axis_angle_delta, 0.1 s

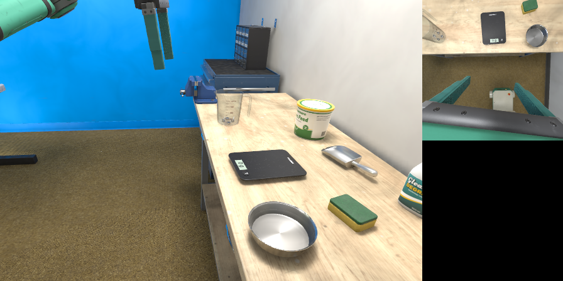R 514 171 345, 12 0 -99, -16 -99 -2, 128. Camera 532 -536 454, 14 89 -44, 99 -14 3

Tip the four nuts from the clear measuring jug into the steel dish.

position: 2.2 4.4 -1.9; rotation: 0.14 -0.66 0.74 6.8
